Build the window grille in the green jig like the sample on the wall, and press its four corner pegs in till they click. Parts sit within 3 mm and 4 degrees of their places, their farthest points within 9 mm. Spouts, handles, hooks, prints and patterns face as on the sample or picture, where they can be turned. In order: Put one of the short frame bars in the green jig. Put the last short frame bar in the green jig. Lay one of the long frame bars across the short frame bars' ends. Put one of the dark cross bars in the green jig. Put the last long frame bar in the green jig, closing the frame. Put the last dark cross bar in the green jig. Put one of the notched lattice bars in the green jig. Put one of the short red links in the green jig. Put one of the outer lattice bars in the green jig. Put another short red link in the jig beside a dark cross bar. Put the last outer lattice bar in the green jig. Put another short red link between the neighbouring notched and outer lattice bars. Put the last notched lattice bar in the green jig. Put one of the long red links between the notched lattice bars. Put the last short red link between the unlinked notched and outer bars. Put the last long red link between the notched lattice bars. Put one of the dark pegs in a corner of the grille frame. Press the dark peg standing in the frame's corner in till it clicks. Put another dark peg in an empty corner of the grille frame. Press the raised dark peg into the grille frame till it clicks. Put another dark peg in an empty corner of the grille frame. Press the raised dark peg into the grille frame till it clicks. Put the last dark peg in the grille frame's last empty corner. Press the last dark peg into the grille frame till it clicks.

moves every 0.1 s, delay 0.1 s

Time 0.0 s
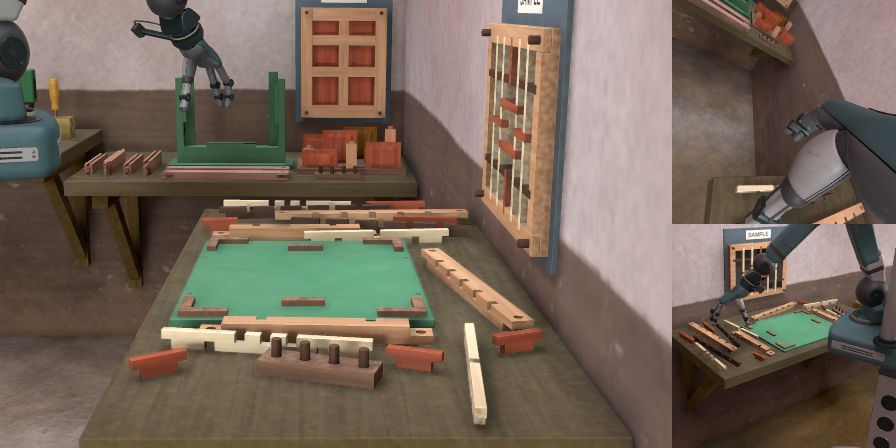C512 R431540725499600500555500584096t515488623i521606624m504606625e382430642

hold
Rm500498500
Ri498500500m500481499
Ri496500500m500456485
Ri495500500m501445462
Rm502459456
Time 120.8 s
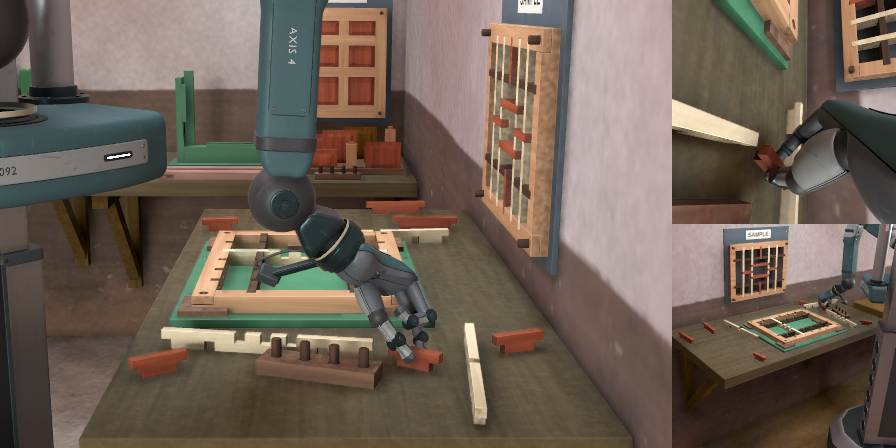C512 R523589514540583461570499571001t515535624i516559626m506543574e481455511

R500488500t501512496i502488496m500500497
R500485500m500500497
R500477500m500500497
R500472500
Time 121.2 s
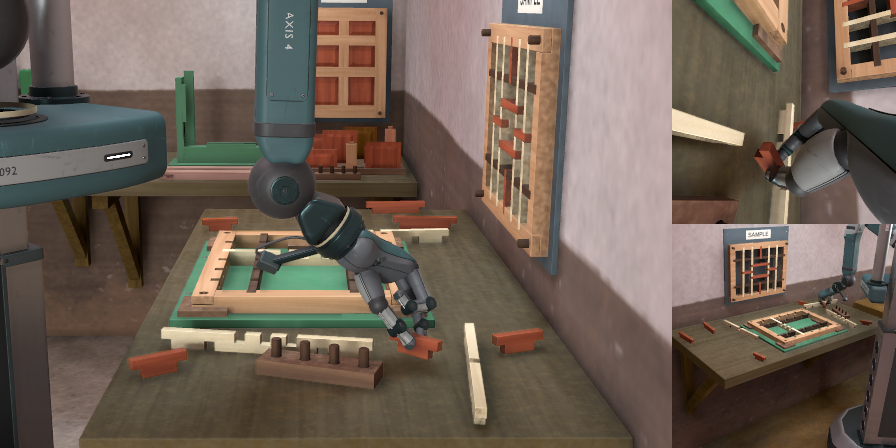C512 R523585514540583461570499571000t516536624i516558625m506544570e478451510

R499476499m500500497
R500483499
R500492499
Rm500500497
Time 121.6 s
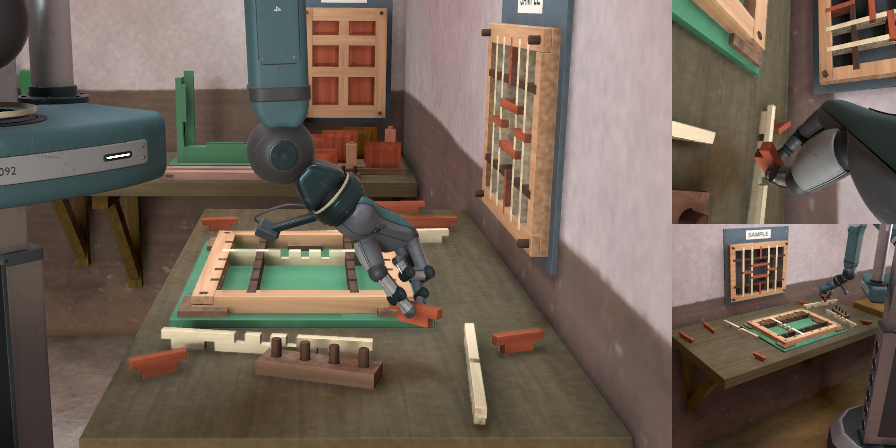C512 R523575514540583461570499571000t516536624i516558625m506544567e472442509

R500500500
hold
Rm500501498
B502500506
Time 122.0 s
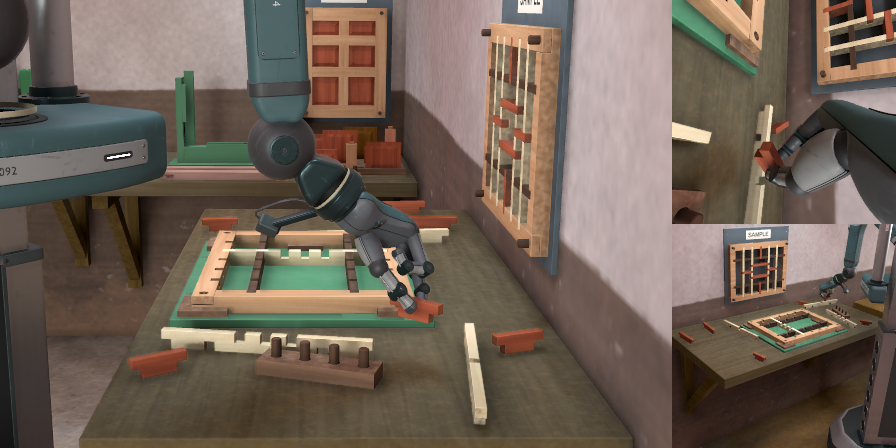C512 R523574514540583461570499571000t516536624i516558625m506544564e471441509

B505500518
B510500532
R500500501 B513501544
B517501554
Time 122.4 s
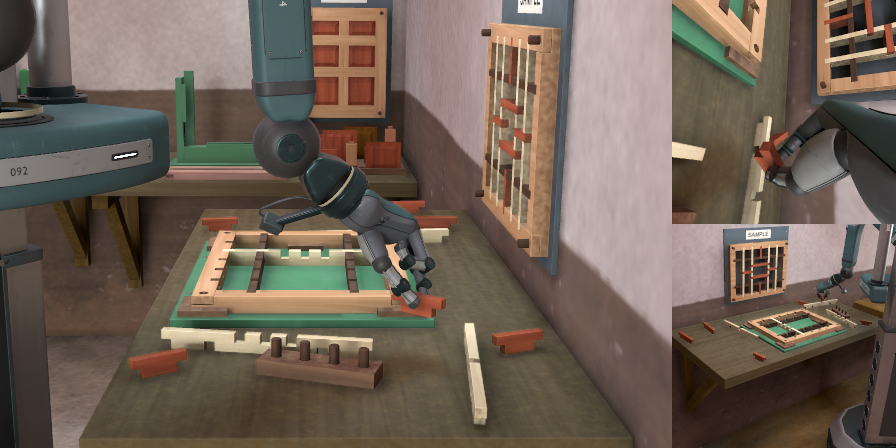C512 R525574521542583464565499576001t515536624i516558625m506545562e473442512

B519501563
B522501570
B523502576
R500500501 B524502579
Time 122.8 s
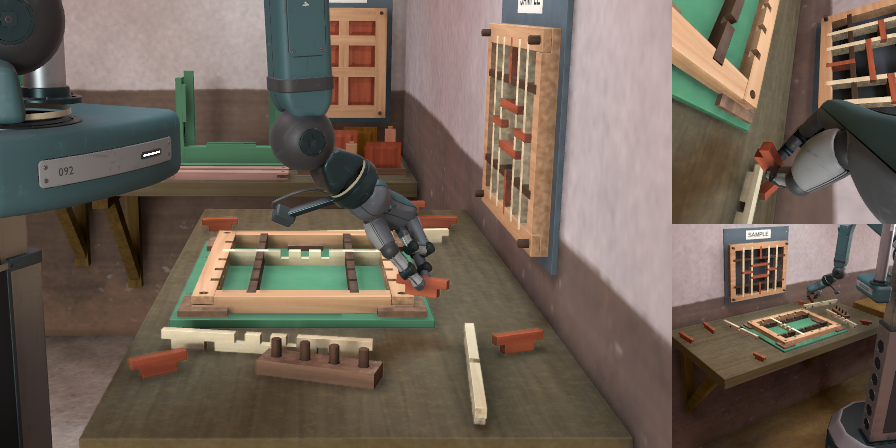C512 R527574540548583473550499587001t516536624i516558625m506545562e477441521

B524502579
B524502577
B523502574
B522501568
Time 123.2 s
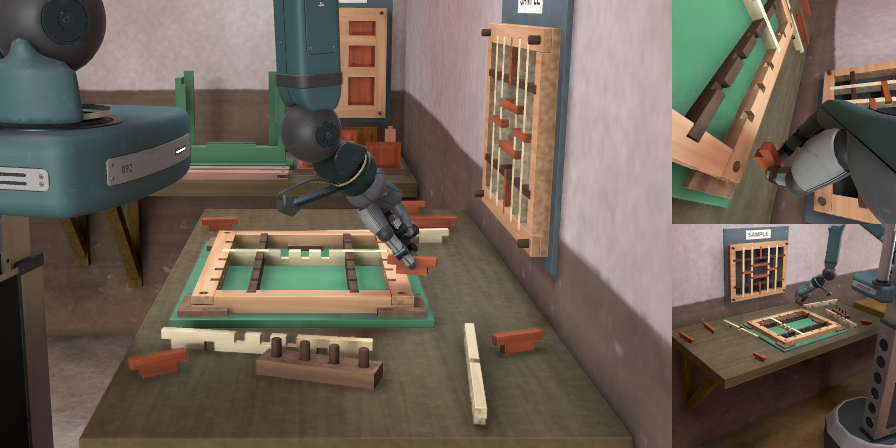C512 R525574565553583485529499596001t516536624i516558625m506545562e481441534

B519501560
B516501552
B512501542
R500499499 B509501529
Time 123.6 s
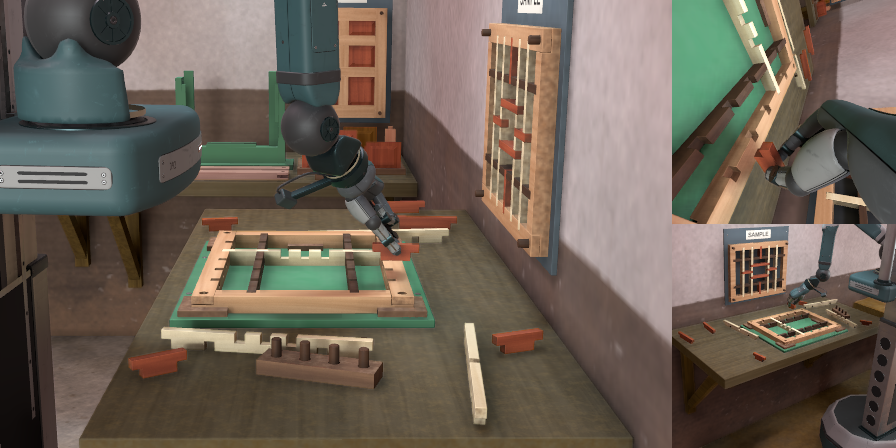C512 R520575582555583494512499599001t516536624i516558625m506545562e481441545

B504500515
hold
R500500499
hold
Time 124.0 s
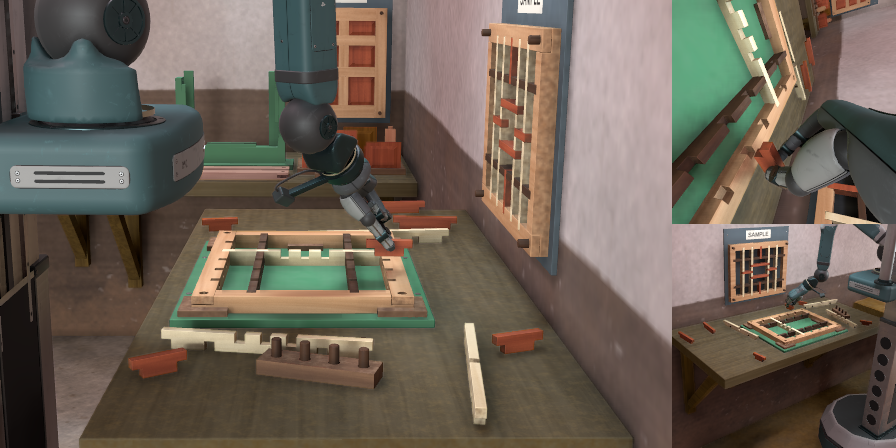C512 R518574585555583496508499600001t516536624i516558625m506545562e481441548

hold
R500500500
hold
hold
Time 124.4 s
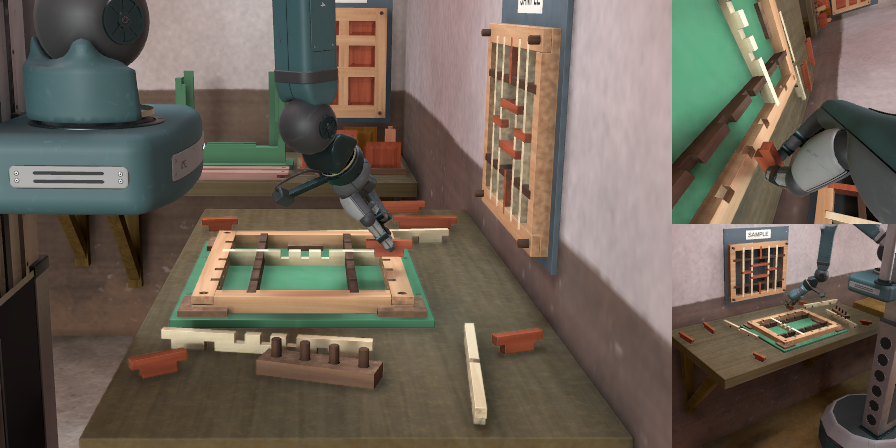C512 R518574585555583496509499600001t516536624i516558625m506545562e481441548

hold
R498499506500500501500
R495498513501500503500
R491498523501499505500
R488500529501499506500
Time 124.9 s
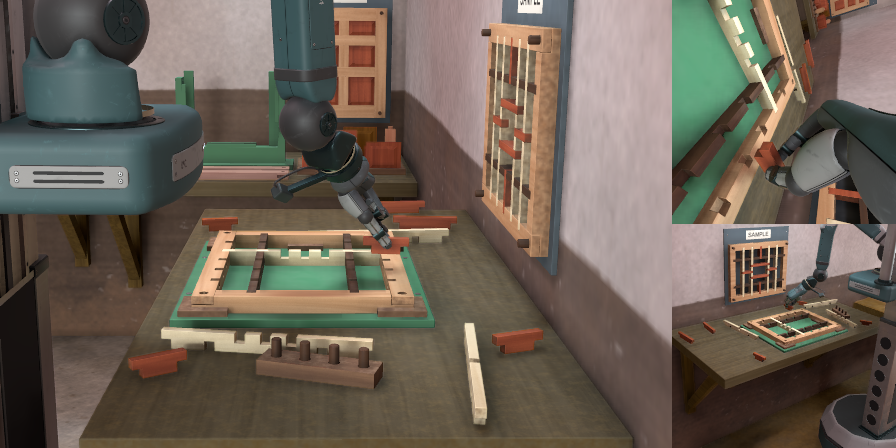C512 R517574589553585497508499600001t516536624i516558625m506545562e480441549

R487503531502499507500
R488505528502500506500
R491506519501500504500
R495506510
